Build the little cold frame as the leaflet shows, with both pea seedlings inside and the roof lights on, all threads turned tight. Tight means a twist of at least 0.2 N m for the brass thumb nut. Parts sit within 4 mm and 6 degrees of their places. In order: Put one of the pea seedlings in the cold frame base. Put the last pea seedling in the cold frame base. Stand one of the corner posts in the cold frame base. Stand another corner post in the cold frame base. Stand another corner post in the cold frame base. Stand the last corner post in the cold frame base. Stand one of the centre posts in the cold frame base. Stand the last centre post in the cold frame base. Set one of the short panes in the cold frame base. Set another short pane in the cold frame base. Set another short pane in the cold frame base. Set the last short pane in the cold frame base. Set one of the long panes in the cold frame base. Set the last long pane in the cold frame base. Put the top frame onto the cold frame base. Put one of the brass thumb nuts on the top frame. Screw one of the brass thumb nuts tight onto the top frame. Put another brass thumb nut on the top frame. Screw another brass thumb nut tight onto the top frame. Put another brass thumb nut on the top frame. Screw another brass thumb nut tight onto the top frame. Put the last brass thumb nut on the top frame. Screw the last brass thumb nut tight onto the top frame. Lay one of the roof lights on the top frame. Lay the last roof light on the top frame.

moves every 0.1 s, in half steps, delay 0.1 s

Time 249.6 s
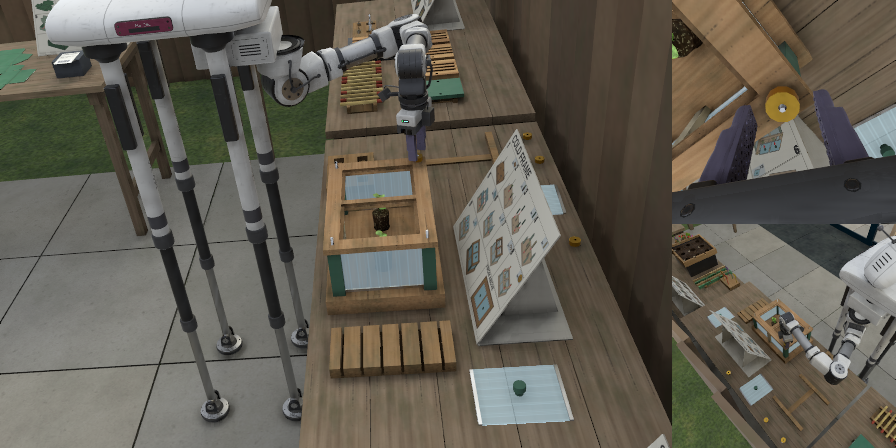C534 R523715630501600500543500590046e523668720

R547480551497484495500
R563502565497480495500
R571516572496478493500
R574522578498476492500
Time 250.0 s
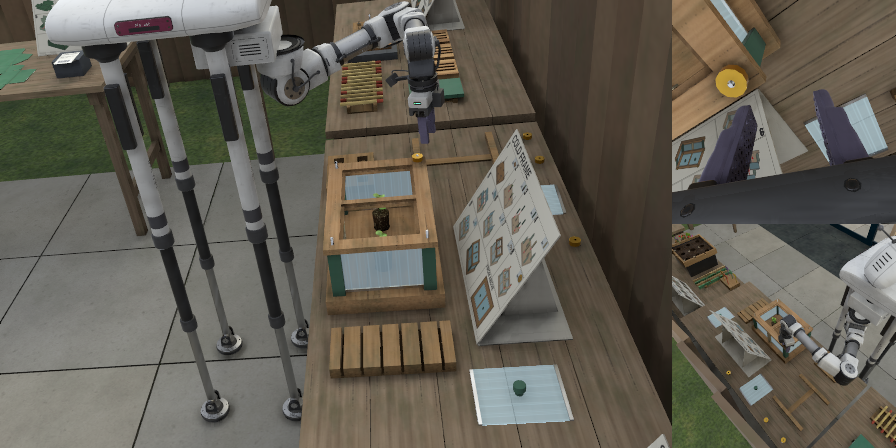C534 R536712644505600498530500595046e518669733

R574524579497474490500
R576524579497474490500
R576522579500476491500
R574522579500476491500
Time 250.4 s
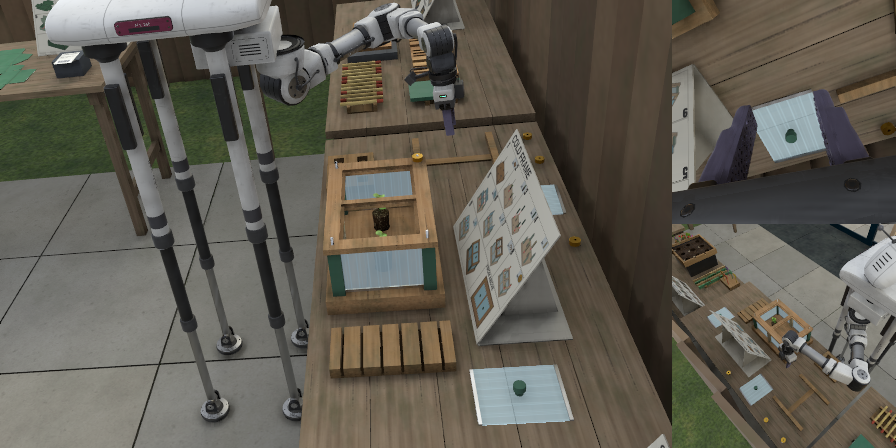C534 R552717661512599498512500599046e511672744

R574524579499476489500
R575524581499476489500
R577522580502476490500
R577522580502474490500
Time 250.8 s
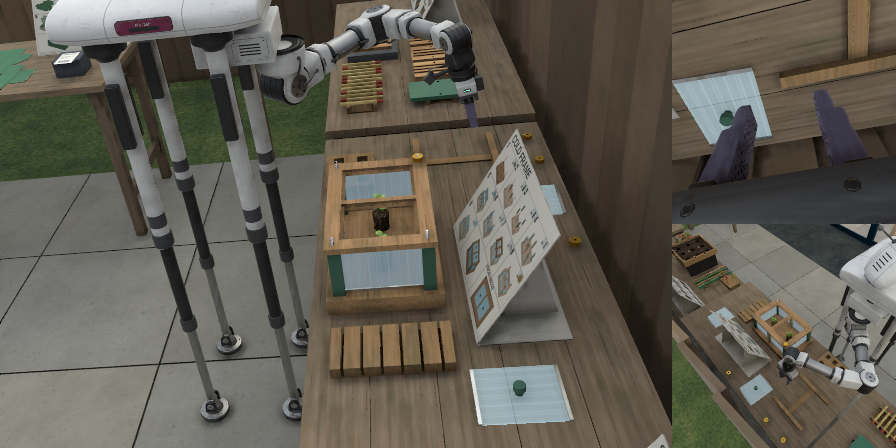C534 R566722676518598500496501600046e506675751

R575522581502474490500
R575522581502476490500
R575522581502476490500
R574524579502476490500
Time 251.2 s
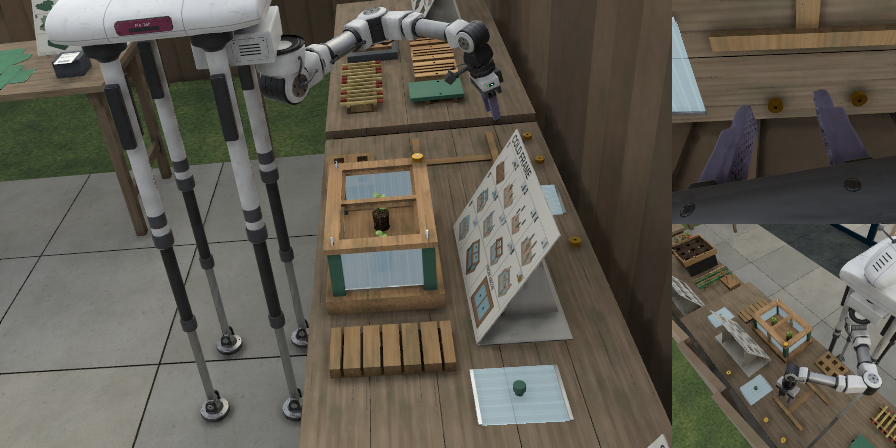C534 R582727693524597505478500598046e504678753

R574524579502476490500
R574526579505476491500e511520490
R572534574505476491500
R558552560503480492500
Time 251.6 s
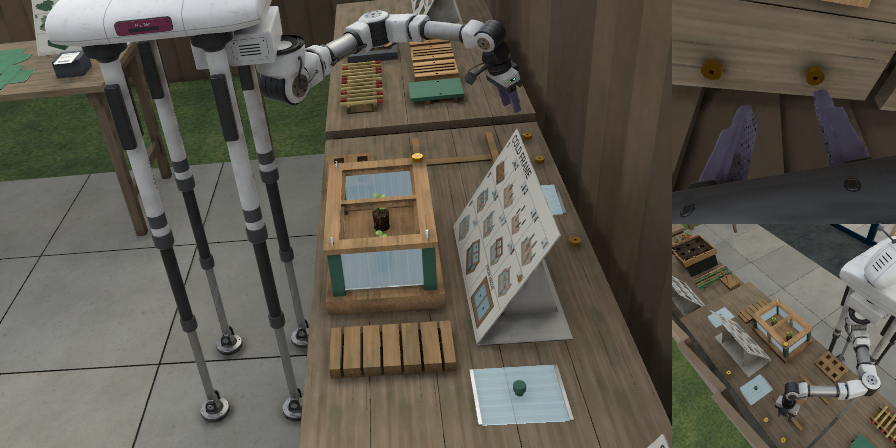C534 R598733711528595512461500592046e506682751

R544566545501486493500
R526566525
R511556508501496497500
R503534501
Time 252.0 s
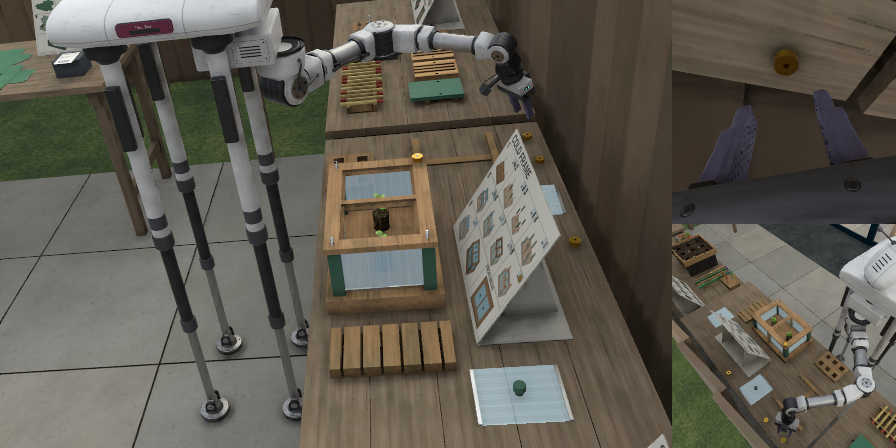C534 R606746719530594516453500588046e507688750

R502516499
hold
R499502498
hold
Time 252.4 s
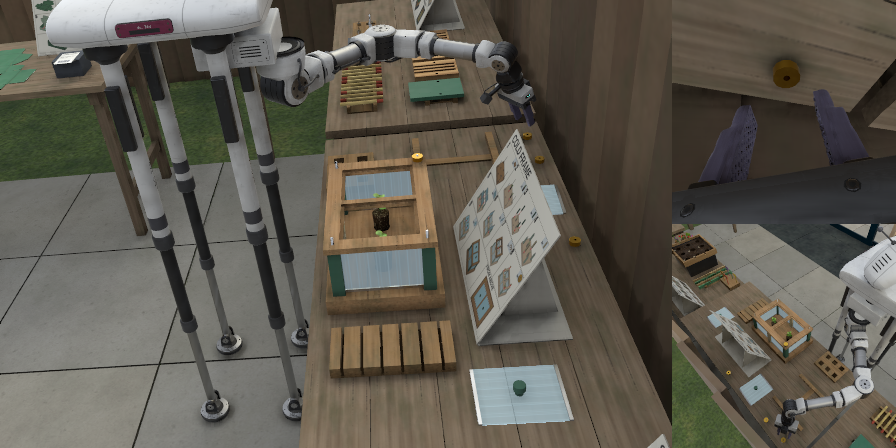C534 R606750719530594516452500588046e507689750

hold
R501506502
R500516504
R503530505
R508542507
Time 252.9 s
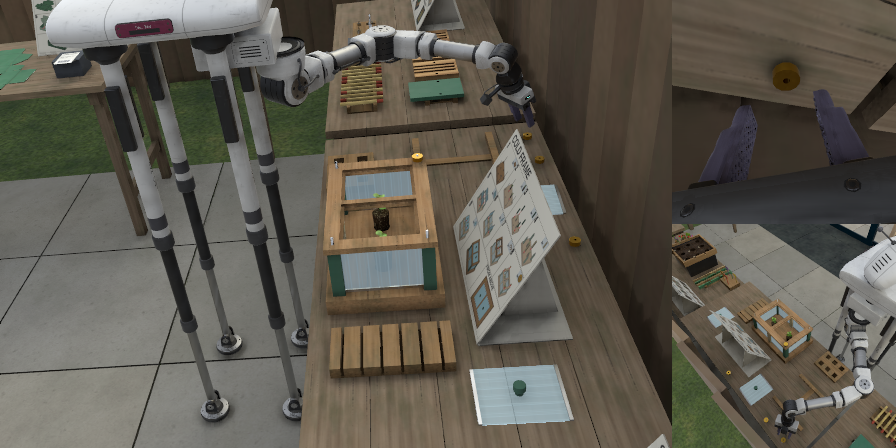C534 R606753720530594516452500588046e507691750

R512546507
R512544507501500502500
R512536505
R509526505500500500500
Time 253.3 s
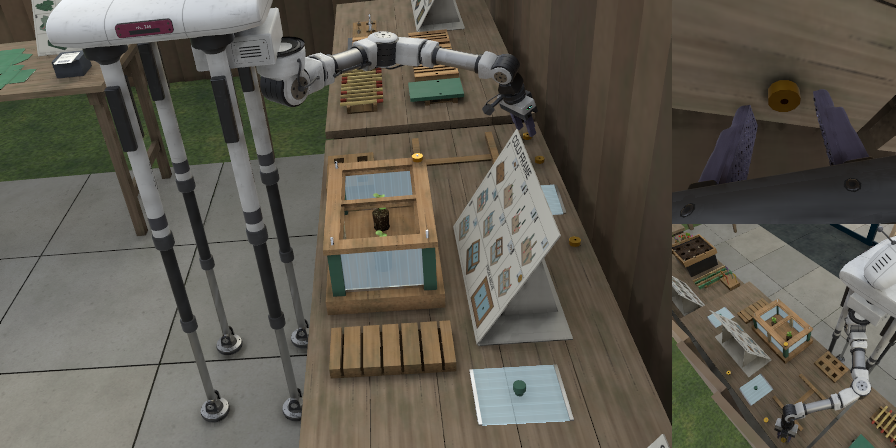C534 R608762722529594517452499588046e509695747

R506516504
R504508503
hold
R500502500
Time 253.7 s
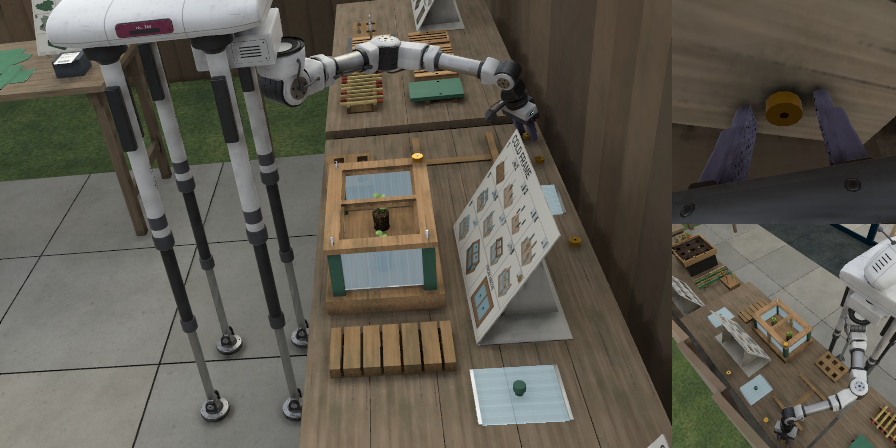C534 R609764722530594517452500588046e509696747

hold
hold
R500500500500500500460
R500500500500500500460
R500500500500500500460
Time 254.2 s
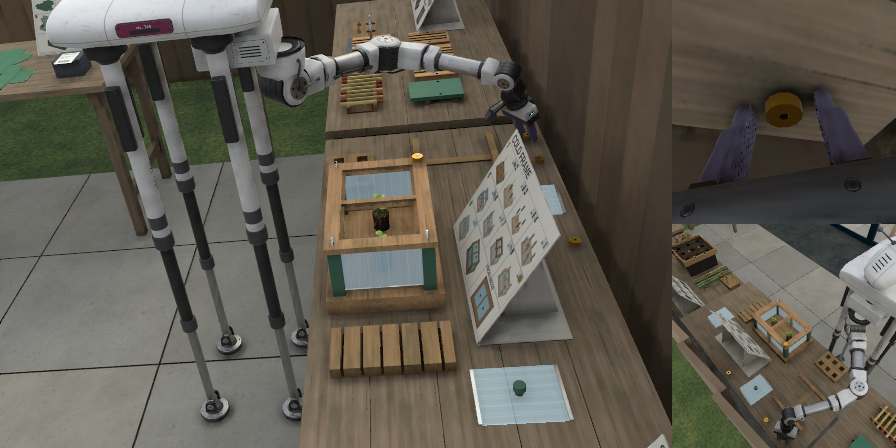C534 R609765722530594517452500588046e509696747

R500500500500500500460
hold
hold
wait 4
R500490500
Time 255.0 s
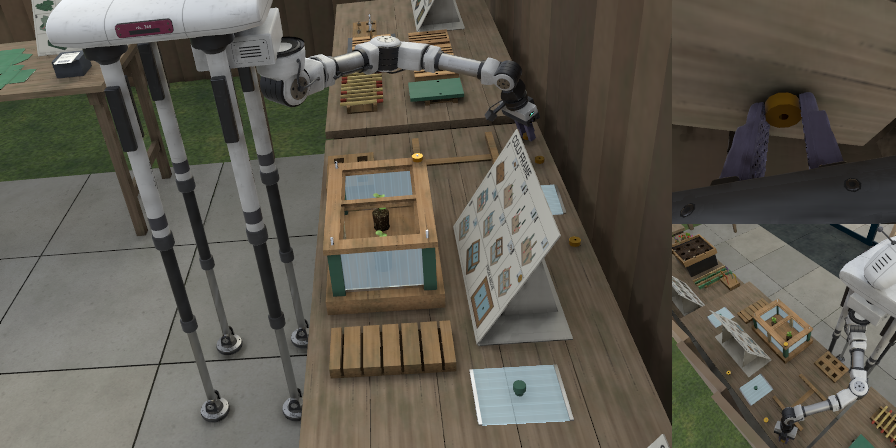C534 R609765722530594517452500588025e509696747

R499480498
R497464495500494500500
R495456489500486500500
R490464476500472500500
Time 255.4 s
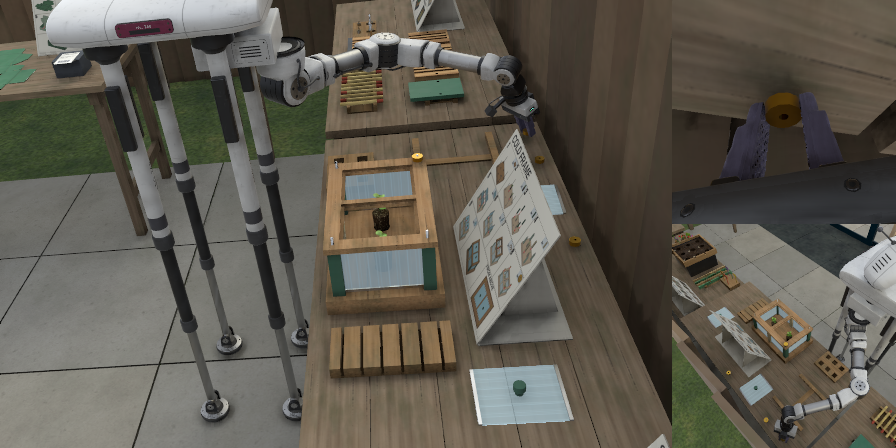C534 R609758721529594518448500585025e510693747

R483482461498456501500
R479494452498444501500
R476500447500438500500e533504457
R475500445500434500500e533510453
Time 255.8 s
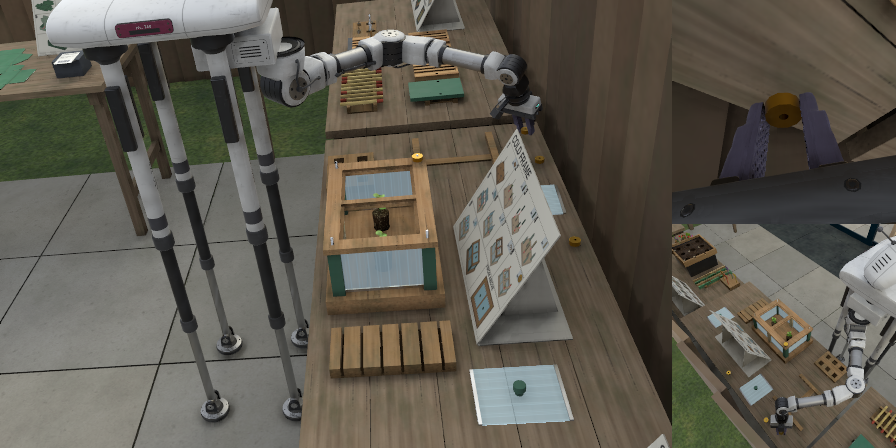C534 R604755712520594527420500560025e515691740

R475500443498432501500
R474500442498432501500
R473498440500432500500
R468498440500432500500
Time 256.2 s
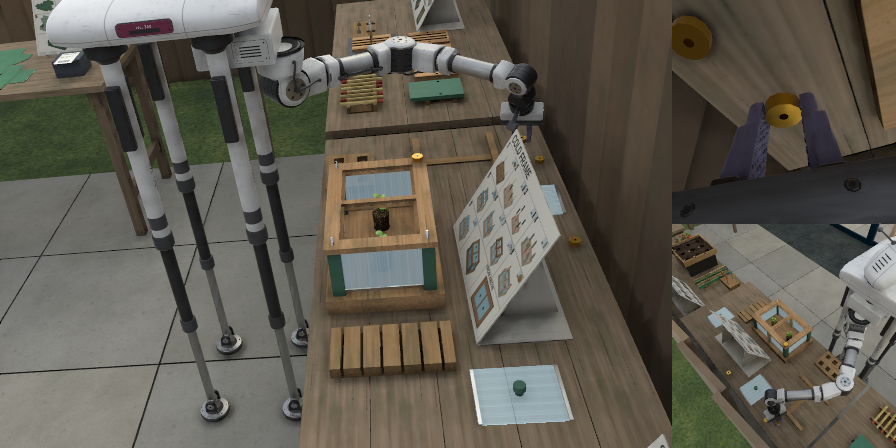C534 R599755699505594534401500514025e521693729

R465496442498432501500
R460494441498434501500e517490463
R457492439498434501500e516468468
R448488439498432501500
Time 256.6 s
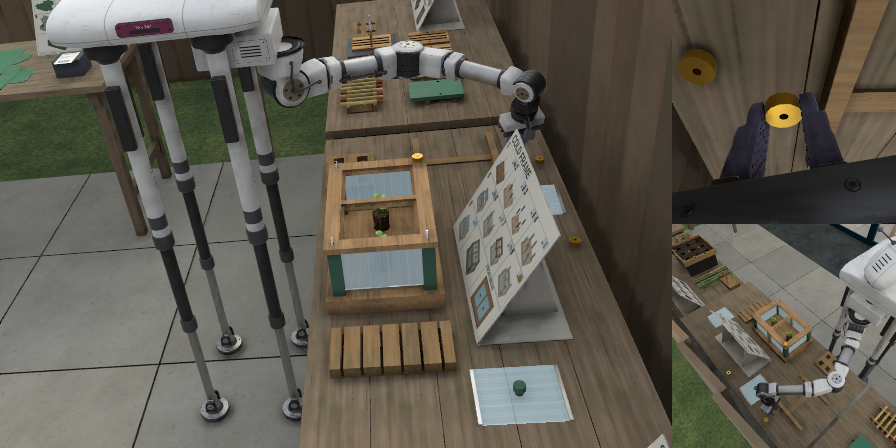C534 R590754686488594532406500465025e525691721

R440484440498432501500
R430480443499432503500
R422476445499434503500
R411470450498438501500
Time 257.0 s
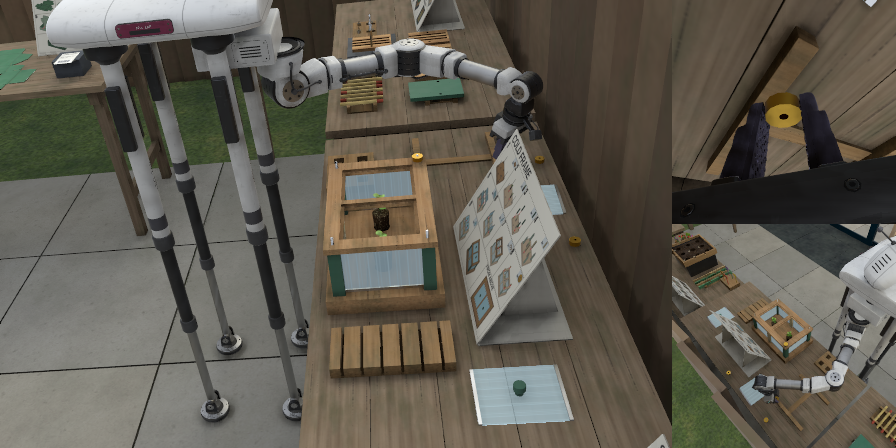C534 R576750674474594522434500425025e525691722

R404466458498444501500
R401462466498452501500
R398460474499460503500
R396458482499468503500
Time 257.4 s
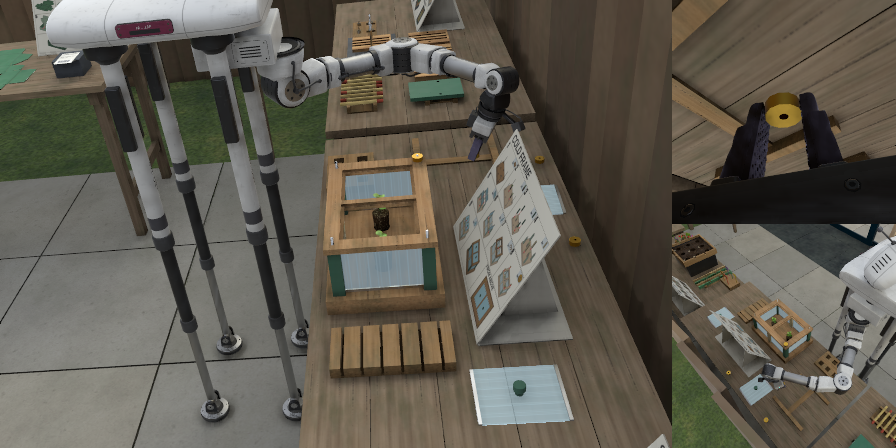C534 R555742666468594512465500406025e520692732

R396458488499476503500
R397458495499482503500
R397458495499486503500
R398456492500486500500
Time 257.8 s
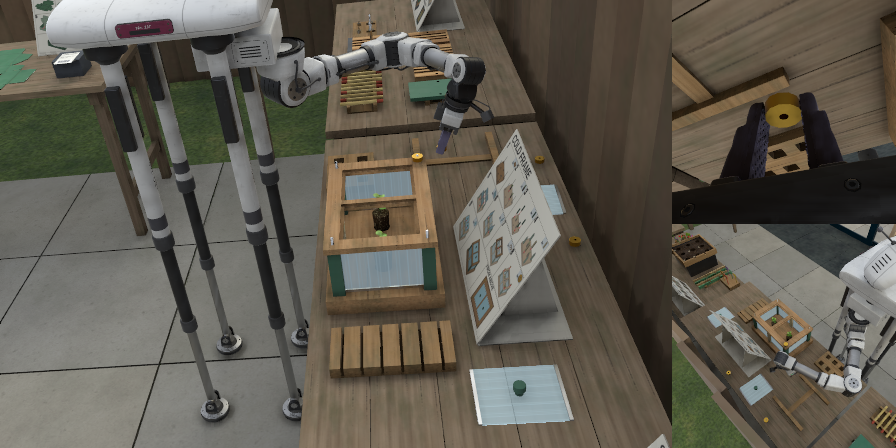C534 R533733664467594507479500402025e514690741

R398456487500488500500e466362530
R399458480499488503500e455300517
R396458475499488503500e467378510
R400460469498490501500e487464502
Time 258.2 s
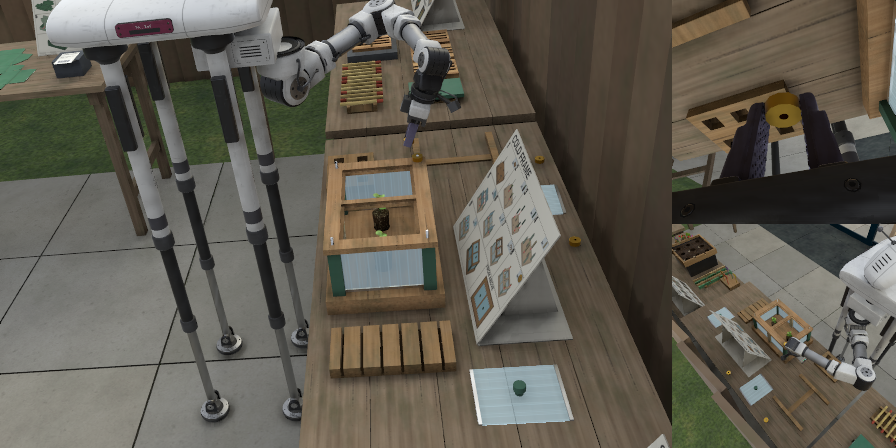C534 R512723660467594505489501401025e508664745

R406460463498492501500e500480491
R408460454498492501500
R409462446498492501500
R413466440e524466448
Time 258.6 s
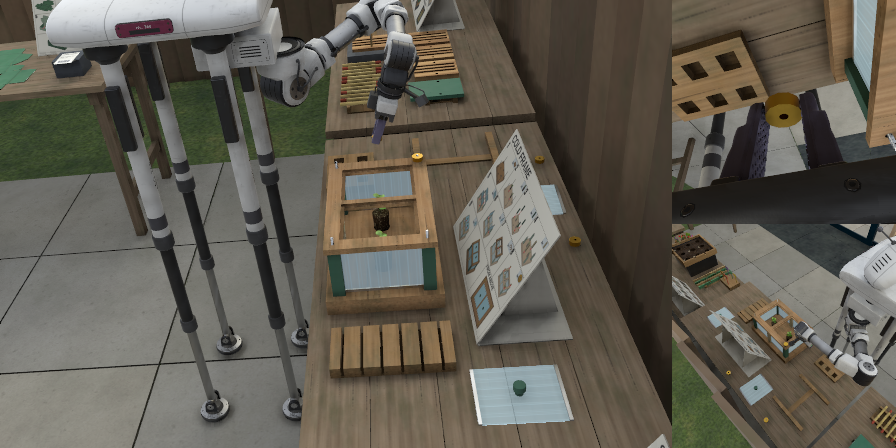C534 R492715651467594502495500400025e509658740

R419468435499496503500e542492435
R426468431e544494425
R434472434498498501500e541496420
R448478443e537504426
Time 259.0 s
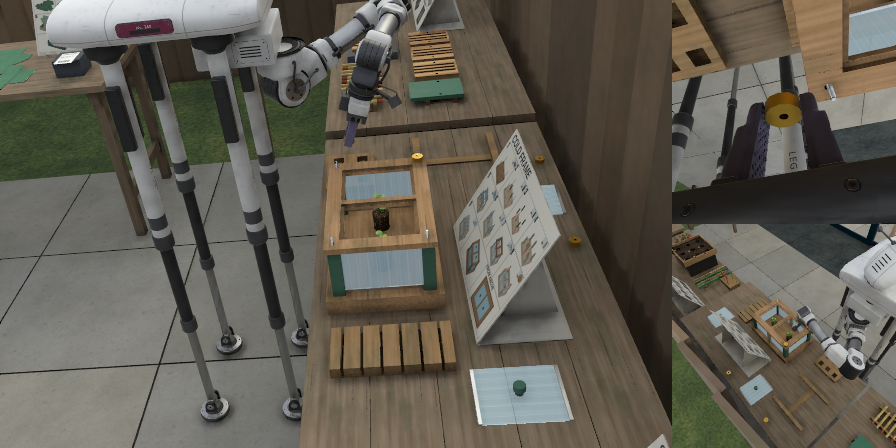C534 R477708638466594502497501400025e517655724

R462486454e528506439
R480502472
R490516489
R497518499
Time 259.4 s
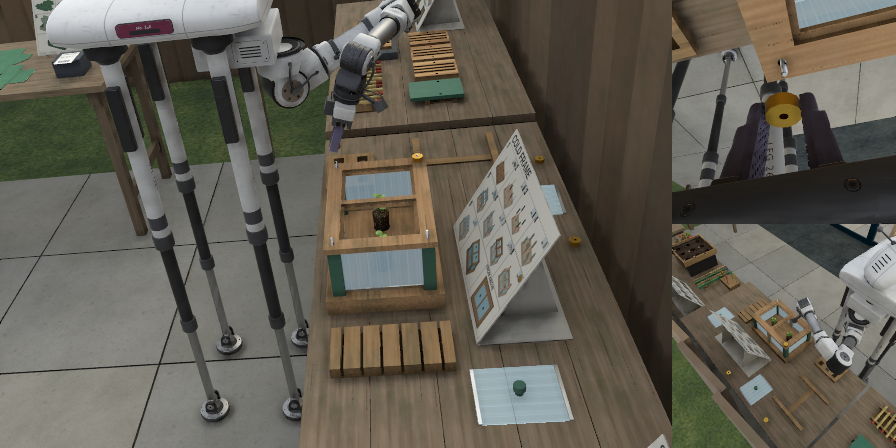C534 R471708631466594501497500400025e521656715

R500512500
hold
hold
hold
R500506496e505494497
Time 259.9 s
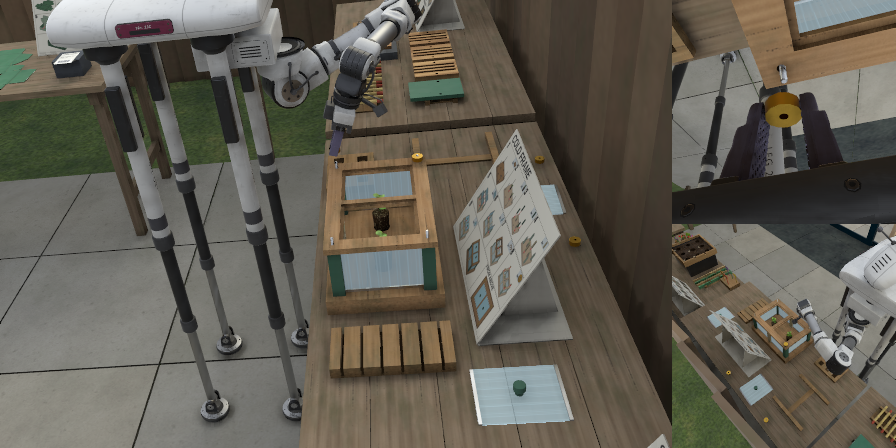C534 R471710631466594501497500400025e521656715

R499512494
R498522496
R499526498
R500524500
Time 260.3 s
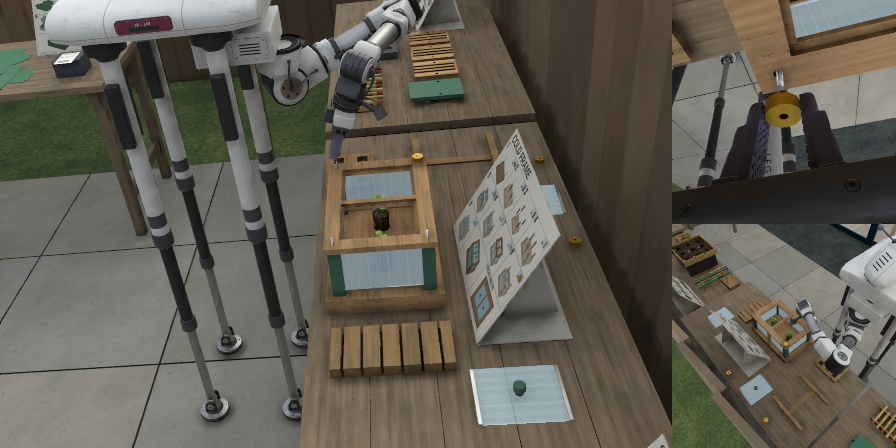C534 R471713630466594501497500400025e522656714

R500520500
R500514500
R500506500
R500502500
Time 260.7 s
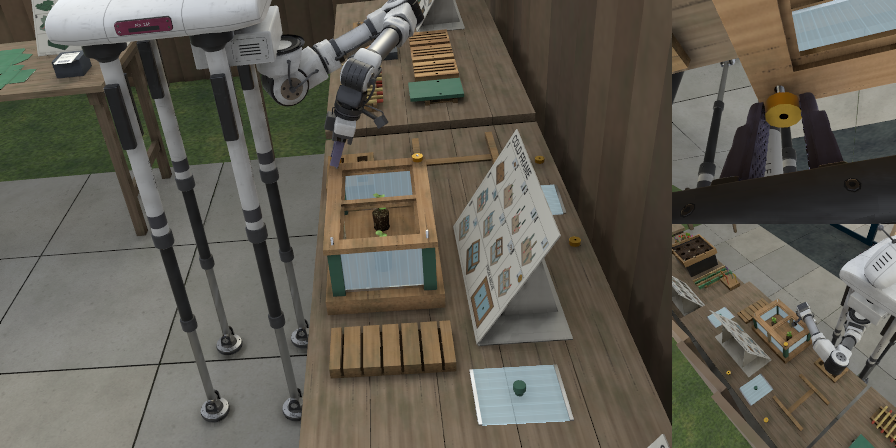C534 R471717630466594501497500400025e523657714

hold
hold
R500504500
R500508500
R500508500
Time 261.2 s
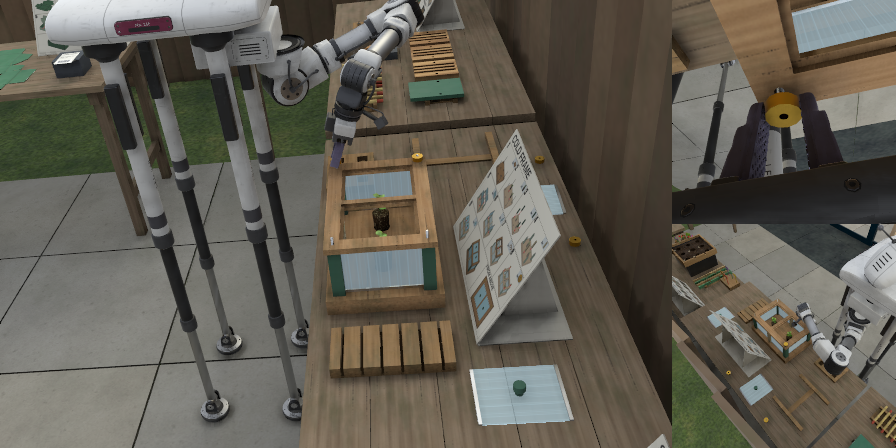C534 R471718630466594501497500400025e523657714

R500506500
hold
hold
hold
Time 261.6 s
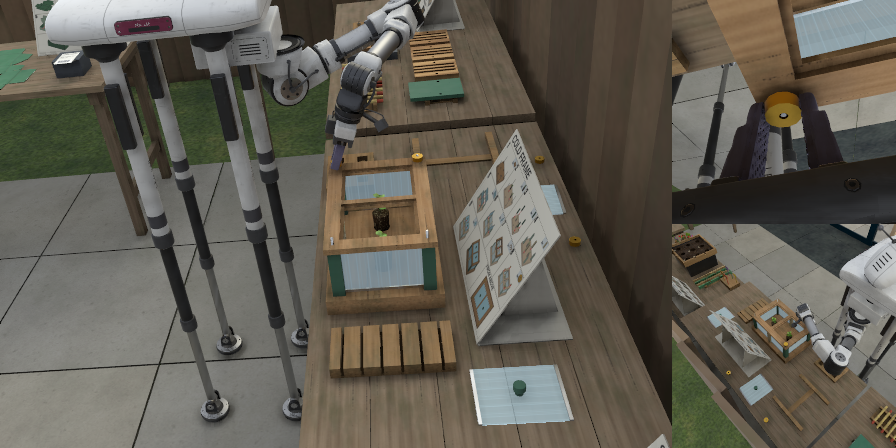C534 R471719630466594501497500400025e523658713

R500500500498500501517
hold
hold
hold
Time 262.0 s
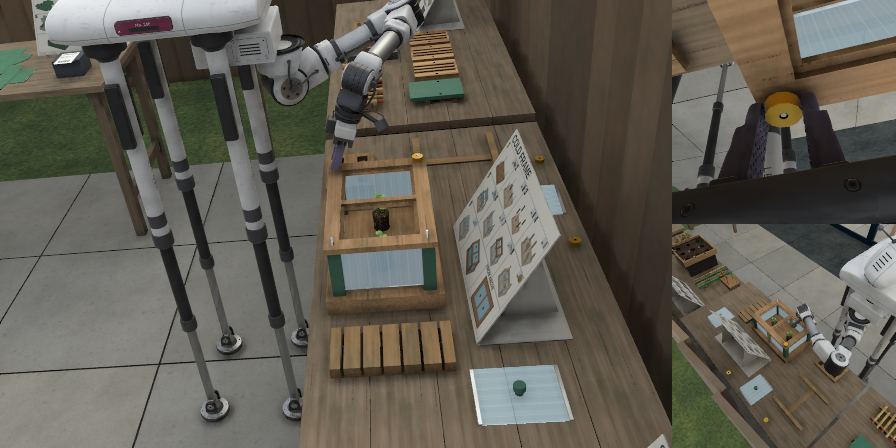C534 R471719630466594501497500400042e523658714

hold
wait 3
R500500500500500496500
R502500499499500489500
R502500499500500482500
